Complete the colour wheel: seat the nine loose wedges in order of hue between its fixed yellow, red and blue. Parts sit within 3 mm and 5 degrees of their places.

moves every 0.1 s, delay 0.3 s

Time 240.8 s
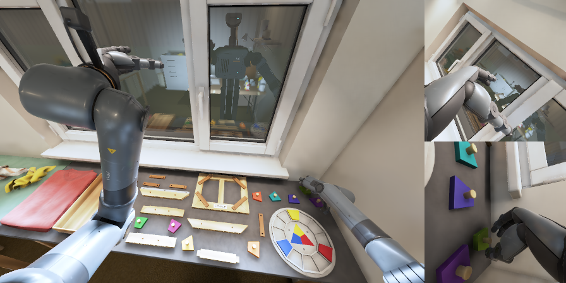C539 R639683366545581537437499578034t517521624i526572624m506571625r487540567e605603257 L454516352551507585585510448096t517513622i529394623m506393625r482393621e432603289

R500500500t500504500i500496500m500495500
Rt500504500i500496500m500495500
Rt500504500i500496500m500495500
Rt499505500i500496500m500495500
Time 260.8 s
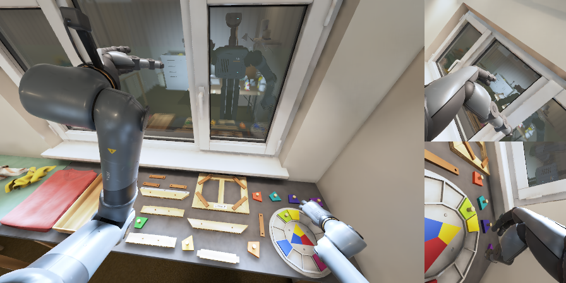C539 R611666326550582527456497590043t517517623i526577625m506576624r487540567e607602210 L454516352551507585585510448096t517513622i529394623m506393625r482393621e432603289

R501511535500491500500
R500513521500494500500
R499512510500497500500
R499508503
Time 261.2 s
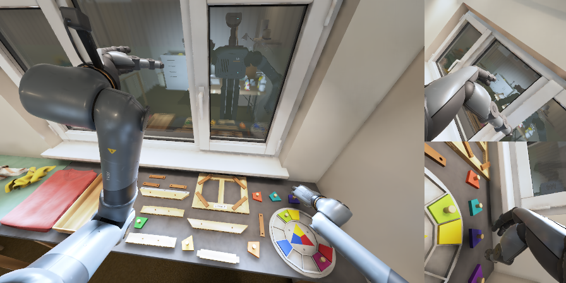C539 R612670346545582535440499580043t517517623i526577625m506576624r487540567e614598230 L454516352551507585585510448096t517513622i529394623m506393625r482393621e432603289

hold
hold
hold
R501511501t500502500i500498500m500498500
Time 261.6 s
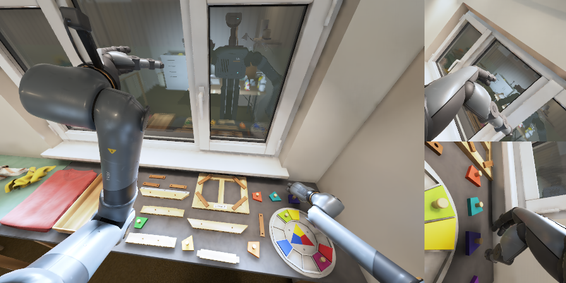C539 R612674350544582536437499578043t517517623i526577625m506576624r487540567e614599234 L454516352551507585585510448096t517513622i529394623m506393625r482393621e432603289

R502521503t500505500i500495500m500496500
R503524503
R503520503t500504500i500495500m500496500
R502513502t500503500i500496500m500496500
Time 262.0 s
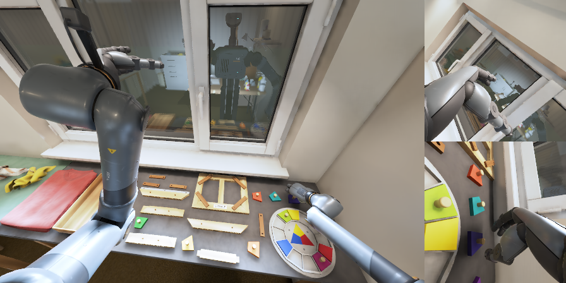C539 R612678351544582536437499578039t517519623i526574625m506574624r487540567e612602236 L454516352551507585585510448096t517513622i529394623m506393625r482393621e432603289

R502506501t500503500i500496500m500496501
Rt500503500i500495500m500496501
Rt500503500i500495500m500496500
Rt500503500i500495500m500495500
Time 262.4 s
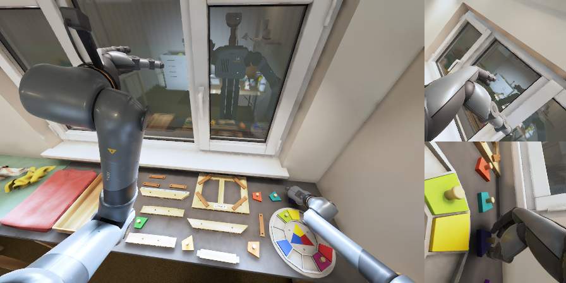C539 R613684352544582536437499578029t517523623i526569625m506569624r487540567e609604238 L454516352551507585585510448096t517513622i529394623m506393625r482393621e432603289

Rt500504500i500495500m500495500
Rt500504500i500495500m500495500
Rt500504500i500495500m500495500
Rt500504500i500496500m500495500
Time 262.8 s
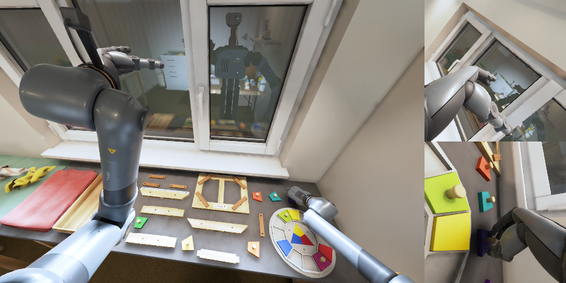C539 R613684352544582536437499578019t517527623i525563625m506563625r487540567e609604238 L454516352551507585585510448096t517513622i529394623m506393625r482393621e432603289

Rt500504500
Rt500504500
Rt500503499i500498499m500498499
Rt501509497i500495498m500494497r500500498
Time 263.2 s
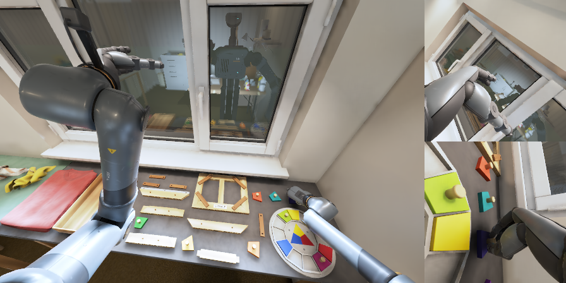C539 R613684352544582536437499578010t517531624i524558625m506558625r487540567e609604238 L454516352551507585585510448096t517513622i529394623m506393625r482393621e432603289

Rt501515495i499492497m500491496r500500497
Rt501516495i499492497r500500497
Rt501516495i499492497m500491496r500500497
R500499500r500500497
R499490500r500500497
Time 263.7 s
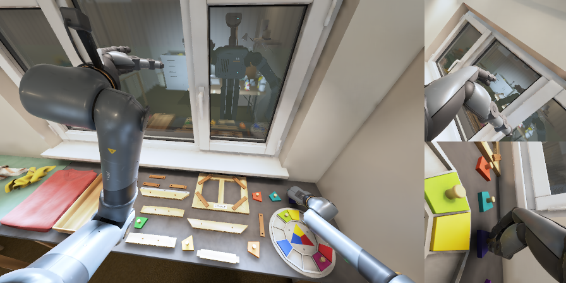C539 R613684352544582536437499578006t517533623i524556624m506556624r487540564e609604238 L454516352551507585585510448096t517513622i529394623m506393625r482393621e432603289

R499479498r500500497
R497470492500502500500
R493466484499504501500t502510497i499493498m500494497r500501497
R487470471499507501500t501508498i500494499m500495498
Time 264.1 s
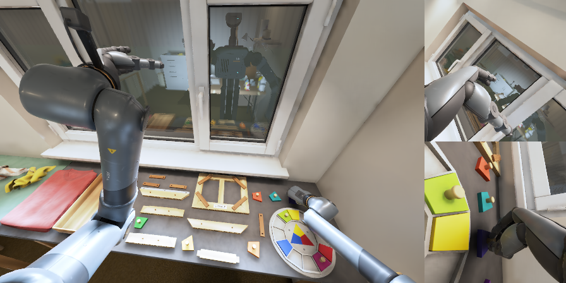C539 R613681352544582537437499578004t517535623i524556624m506555624r487540561e611602236 L454516352551507585585510448096t517513622i529394623m506393625r482393621e432603289

R482478459499510501500
R479487452498512502500t501509497m500495497r500501499
R479492450498512502500t501508497
R479497450498512502500t501506498i500496498m500496498r500501499
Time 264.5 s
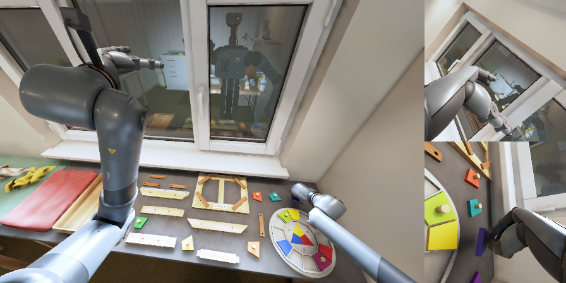C539 R609669342546583532443499582004t517535623i524556625m506555625r487541558e612600222 L454516352551507585585510448096t517513622i529394623m506393625r482393621e432603289

R478501450497513502500t501505498m500497498
R478503450497513501500t501505499
R478504449497513501500t501507498m500496498
R478506449497513501500t501509498i500494498
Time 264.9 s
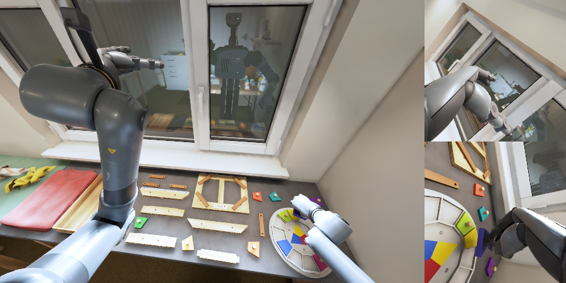C539 R600665321547585522459500591004t517535623i524555624m506555624r486542556e602604203 L454516352551507585585510448096t517513622i529394623m506393625r482393621e432603289

R479509451497512501500m500495498
R481513458498510501500
R485517467498508501500
R491518479498506501500t501507498i500495499m500496498
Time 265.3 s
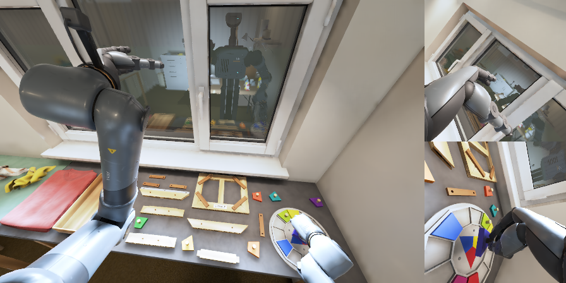C539 R591667299549587509477503597004t517535623i524555624m506555624r486543556e585604185 L454516352551507585585510448096t517513622i529394623m506393625r482393621e432603289

R495517490t501506498i500496499m500497498
R499511497t501505499
R500504500t501504499i500497499
Rt501501500i500498499m500499499r500500501
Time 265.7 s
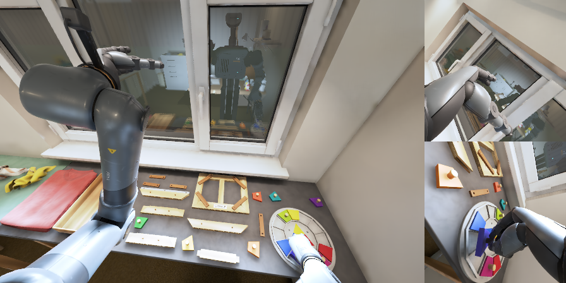C539 R585673287548588502487505599004t517535623i524556625m506555625r486543556e574603179 L454516352551507585585510448096t517513622i529394623m506393625r482393621e432603289

Rr500499503
R500500500500500499500
R500500500501499495500t500502499r500499503
R499501500502497490500t500504499i500498500m500497499
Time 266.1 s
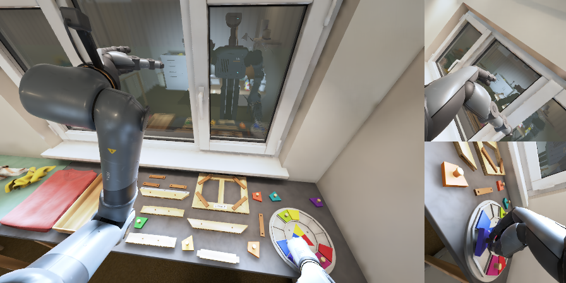C539 R585675287548588502487505599005t518534623i524555624m506555624r486542557e573603179 L454516352551507585585510448096t517513622i529394623m506393625r482393621e432603289

R498502499502496487500
R498503499502496487500t500505499r500500499
R498503499503496487500i500498499
R498503500503496488500t499503499
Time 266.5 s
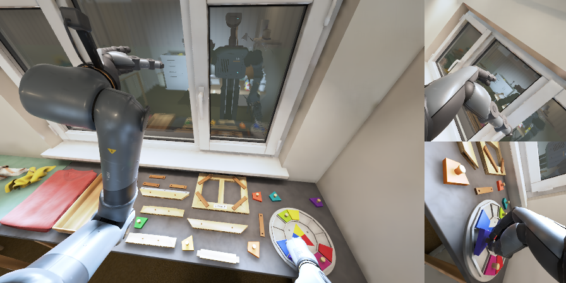C539 R585675287556582505485504599004t518534623i524555624m506555625r487541560e568604178 L454516352551507585585510448096t517513622i529394623m506393625r482393621e432603289

R499505500501498492500t499502499r500500501
R500507500i500499500
R501507500
R501505500
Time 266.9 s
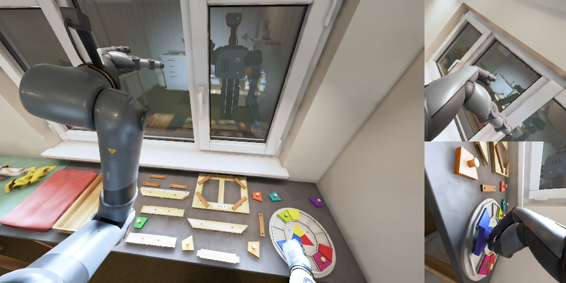C539 R584676287570571511480504598004t517535623i524554624m506555625r487541559e563605178 L454516352551507585585510448096t517513622i529394623m506393625r482393621e432603289

R501503502
R502502503
R503501503
R503501503501500500500
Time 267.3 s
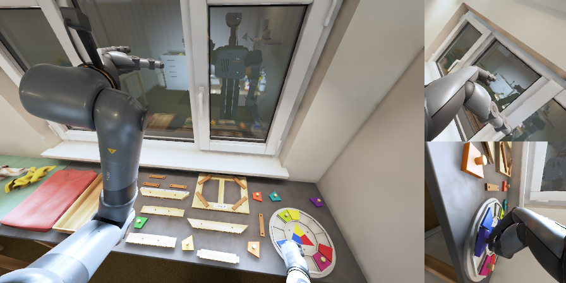C539 R585679287571570511481504598004t517534623i524554625m506555625r487541560e563606179 L454516352551507585585510448096t517513622i529394623m506393625r482393621e432603289

R502502501503500498500
R500503499505500496500t501503500i500498500
R499505497505500496500t501504499i500498499
R499506496505500497500m500496498r500500499
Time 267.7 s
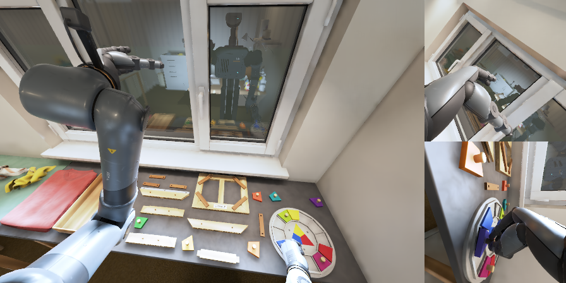C539 R586679289571569512481503598004t516535623i524554625m506555625r487541560e563607180 L454516352551507585585510448096t517513622i529394623m506393625r482393621e432603289

R500504497503500498500m500497499
R501502499t500503500
Rt500504499i500497499m500496498
Rt500505499r500501499
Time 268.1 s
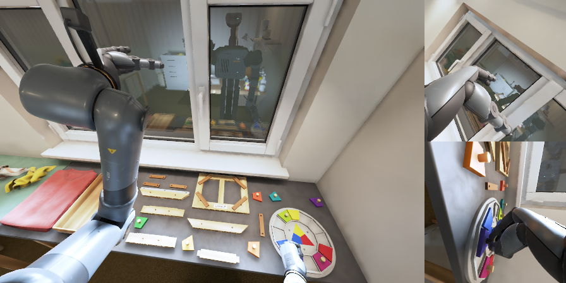C539 R585680288575564517481497598003t517535623i524554624m506555625r487541560e563606180 L454516352551507585585510448096t517513622i529394623m506393625r482393621e432603289

Rt500503499i500498499m500497498
Rt500501500i500499500m500499500r500499500
R502500500t500499500i500501500m500501500r500499501
R502499500t500498500i500502500
R502499500t500498500i500502500m500502500
R501498500t500497500i500503500m500503500
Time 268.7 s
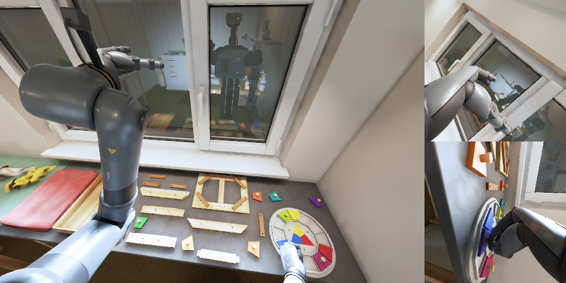C539 R585680288575564517481497598003t517535623i524554624m506555625r487541559e563606180 L454516352551507585585510448096t517513622i529394623m506393625r482393621e432603289

R500495500t500494500i501508500m500508500r500500501
R500490500t500489500i501514500m500514500r500499504
R500486501t500485501i501516501m500517500r500499505
R505479507500501501500i501513501r500500505e503498498
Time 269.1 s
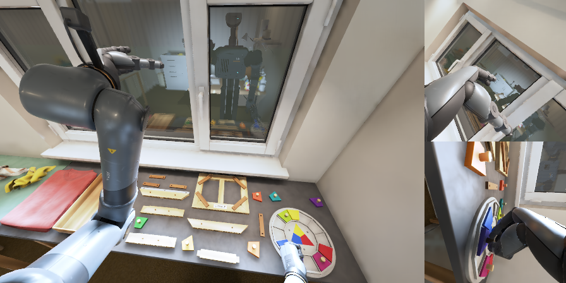C539 R585679287575564517481497598009t517532623i524557624m506558625r487541560e563606179 L454516352551507585585510448096t517513622i529394623m506393625r482393621e432603289

R513475514500502502500t500495500i501507500r500500503e505503503
R523478526500504503500e507513514
R532483536500506503500r500500501e511521526
R536488541500507504500e517524535
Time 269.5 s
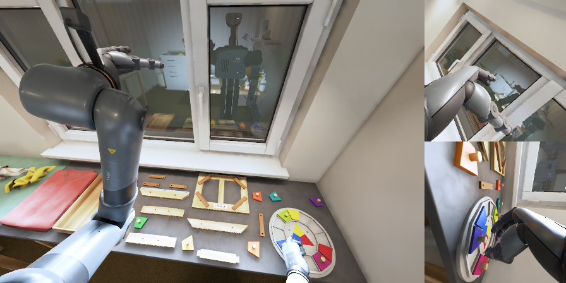C539 R587672290574565516482497598042t517517624i526575625m506576625r487540565e564605179 L454516352551507585585510448096t517513622i529394623m506393625r482393621e432603290

R537492541500508505500e520523539
R537494541501508505500
R537495541500507505500
R537497541500507505500
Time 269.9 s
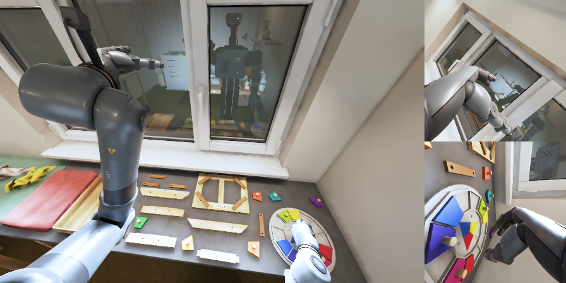C539 R600666304572569509491496599042t517517623i526576625m506577625r487540567e570615192 L454516352551507585585510448096t517513622i529394623m506393625r482393621e432603289

R537499541500507505500
R537501541500507505500
R537503541500507505500
R536505541499507504500
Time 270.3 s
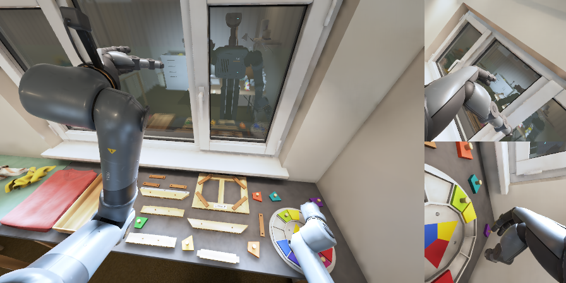C539 R616665322567574502502496600042t517517623i526576625m506577625r487540567e579621212 L454516352551507585585510448096t517513622i529394623m506393625r482393621e432603289

R535507540499507504500
R532509535500506504500
R526511529500505504500
R517513518500503502500
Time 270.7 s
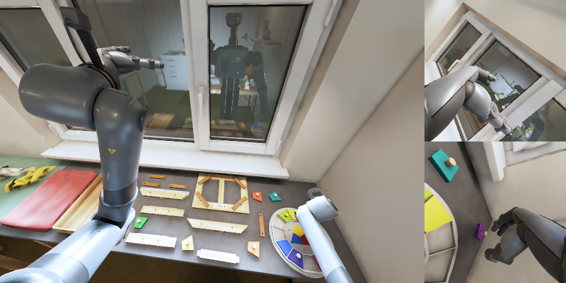C539 R632667339562578494513498599042t517517623i526576625m506577625r487540567e585622235 L454516352551507585585510448096t517513622i529394623m506393625r482393621e432603289

R508514509500501501500
R502510502
hold
R500501499
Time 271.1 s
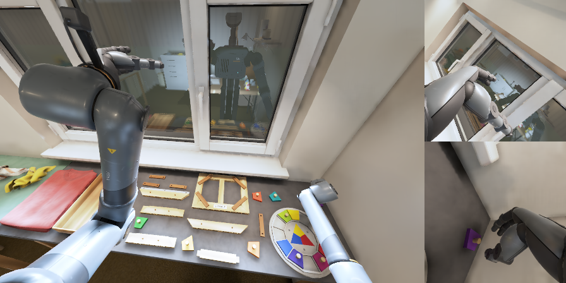C539 R642672349558581489519500598042t517517623i526576625m506577625r487540567e586620247 L454516352551507585585510448096t517513622i529394623m506393625r482393621e432603289

hold
R500502499t500503500i500497500m500497500
R502510498t500505500i500495500m500495500
R504519496m500495500
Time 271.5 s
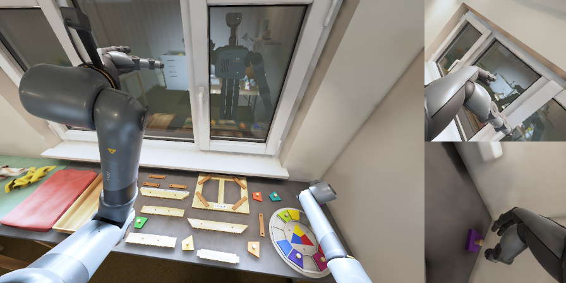C539 R642673350558581489519500598042t517517623i526576625m506577625r487540567e586620248 L454516352551507585585510448096t517513622i529394623m506393625r482393621e432603289

R505522497t500504500i500495500m500495500
R504520498t500504500i500495500m500495500
R503513499t500504500i500495500m500495500
R501506499t500504500i500495500m500494500
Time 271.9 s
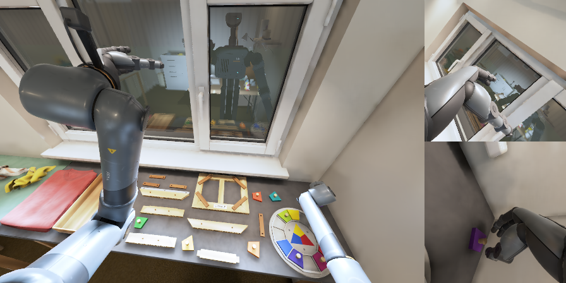C539 R644679349558581489519500598033t517522624i526571625m506572625r487540567e586620249 L454516352551507585585510448096t517513622i529394623m506393625r482393621e432603289

Rt500504500i500495500m500494500
R500500500t500504500i500495500m500494500
Rt500504500i500495500m500494500
Rt500504500i500495500m500495500
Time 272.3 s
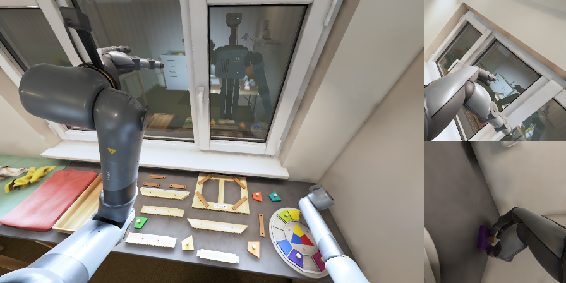C539 R644684348558581489519500598022t517526624i525565625m506565625r487540567e585620250 L454516352551507585585510448096t517513622i529394623m506393625r482393621e432603289

Rt500505500i500496500
Rt500505500
Rt500503499i500498499m500498499
Rt501509497i500495498m500494497r500500498
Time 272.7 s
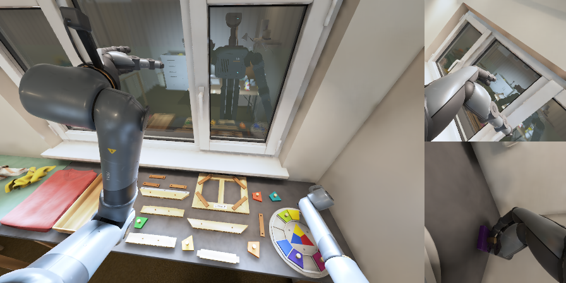C539 R645684349558581489519500598011t517531624i525559625m506558625r487540567e585620250 L454516352551507585585510448096t517513622i529394623m506393625r482393621e432603289

Rt501515495i499492497m500492496r500500497
Rt501516494i499492497r500500497
Ri499491497m500492497r500500497
Rt502516495r500500497
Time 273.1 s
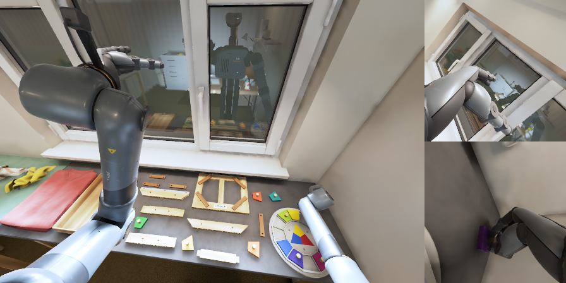C539 R645684349558581489519500598008t517533623i524558624m506556624r487540566e585620250 L454516352551507585585510448096t517513622i529394623m506393625r482393621e432603289

Rt502515495m500492496r500500497
Rr500500497
R500499500
R498494500t502514496m500493497r500501497
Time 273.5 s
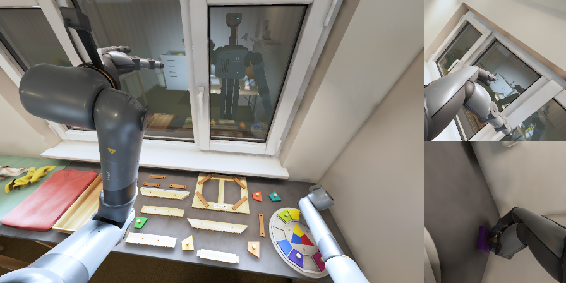C539 R645684349558581489519500598006t517534623i524558624m506556625r487540562e585620250 L454516352551507585585510448096t517513622i529394623m506393625r482393621e432603289

R496490500500499500500
R492492500500494500500
R489496500500488500500i499492497m500494497r500501499
R486499500500484500500t501513496
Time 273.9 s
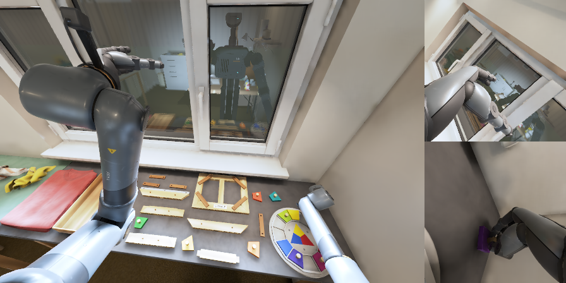C539 R644682349558581489519500598006t517534623i524558624m506555624r487541558e585620249 L454516352551507585585510448096t517513622i529394623m506393625r482393621e432603289

R485500500500482500500m500495497r500501499
R484500500501481500500t501512496
R484499500501481500500i499493497
R484499500500481500500
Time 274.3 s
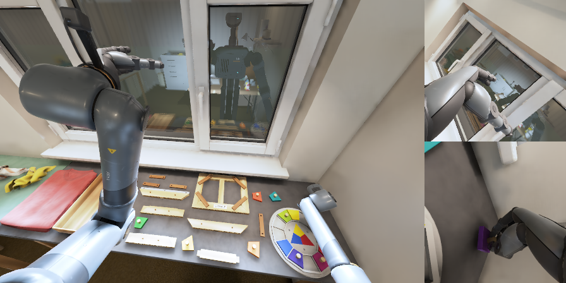C539 R639681349559581500500500600006t517534623i524558624m506555624r487542557e589619242 L454516352551507585585510448096t517513622i529394623m506393625r482393621e432603289

R484499500500481500500t502514495i499492497
R485499500500481500500
R485499501500481500500t502515495i499491497m500493497
R484499501500481500500
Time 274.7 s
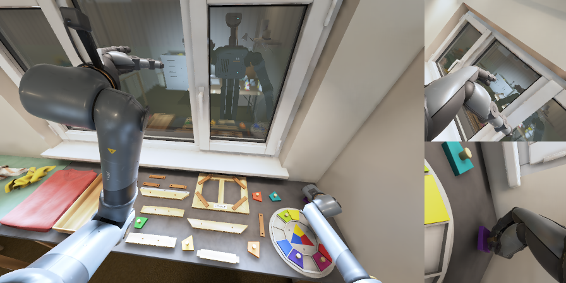C539 R632681350557581517472500596006t517534623i524558624m506555624r486543556e598615236 L454516352551507585585510448096t517513622i529394623m506393625r482393621e432603289

R484499501500481500500
R484499501500481501500i499490496
R485500501500482501500
R490504500500487501500
